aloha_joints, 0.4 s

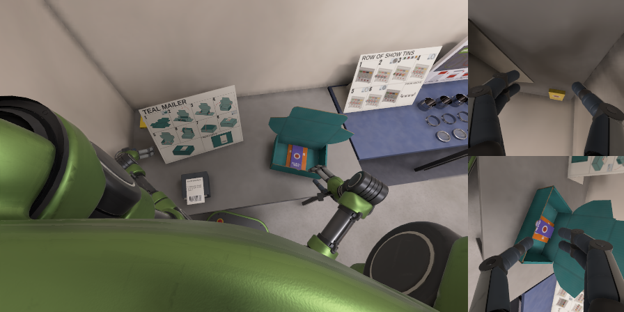R joints 24 -21 129 5 -106 -63, 379 -249 181, 54 46 -71, 54 46 71, 39, tips 0 -29 145, 12 27 147, -12 27 146. L joints 61 -12 95 2 -36 -123, 359 552 50, 65 2 -76, -18 97 -14, 83, tips 0 51 146, 12 -49 147, -12 -49 147. Torso joints 738. Base. Camera 87 14 919, 37 9 -92, 24 -97 0
[1.057, -0.203, 1.662, 0.029, -0.621, -2.154, 0.66, 0.000, 0.051, 0.146, 0.012, -0.049, 0.147, -0.012, -0.049, 0.147, 0.422, -0.367, 2.259, 0.081, -1.853, -1.099, 0.31, 0.000, -0.029, 0.145, 0.012, 0.027, 0.147, -0.012, 0.027, 0.146, 0.738, 0.000, 0.000, 0.000]

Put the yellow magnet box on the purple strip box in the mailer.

[0.934, -0.017, 1.442, -0.125, -0.575, -1.990, 0.66, 0.000, 0.050, 0.146, 0.012, -0.049, 0.147, -0.012, -0.050, 0.147, 0.422, -0.367, 2.259, 0.081, -1.853, -1.099, 0.31, 0.000, -0.029, 0.145, 0.012, 0.028, 0.147, -0.012, 0.027, 0.146, 0.738, 0.000, 0.000, 0.000]
